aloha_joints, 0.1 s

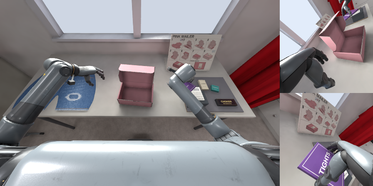R joints 9 34 -26 116 -3 -101 79, 522 -290 145, 2 -1 -100, 65 -76 2, 96, tips 17 -13 121, 29 109 122, 6 109 123, -18 108 120. L joints 1 58 -3 120 74 -64 -20, 513 284 184, 6 -6 -100, -69 72 -8, 64, tips 17 -7 124, 27 -87 125, 6 -87 125, -16 -87 121. Torso joints 668. Base. Camera 119 0 668, 52 0 -85, 0 -100 0
[0.014, 1.005, -0.058, 2.100, 1.287, -1.120, -0.340, 0.66, 0.017, -0.007, 0.124, 0.027, -0.087, 0.125, 0.006, -0.087, 0.125, -0.016, -0.087, 0.121, 0.156, 0.601, -0.450, 2.031, -0.051, -1.757, 1.387, 1.00, 0.017, -0.013, 0.121, 0.029, 0.109, 0.122, 0.006, 0.109, 0.123, -0.018, 0.108, 0.120, 0.668, 0.000, 0.000, 0.000]

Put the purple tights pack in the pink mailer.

[0.014, 1.005, -0.058, 2.100, 1.287, -1.119, -0.341, 0.67, 0.017, -0.006, 0.124, 0.028, -0.087, 0.125, 0.006, -0.087, 0.125, -0.017, -0.087, 0.121, 0.114, 0.615, -0.481, 2.103, -0.055, -1.733, 1.346, 0.94, 0.016, -0.003, 0.123, 0.029, 0.100, 0.125, 0.006, 0.107, 0.123, -0.018, 0.103, 0.122, 0.668, 0.000, 0.000, 0.000]
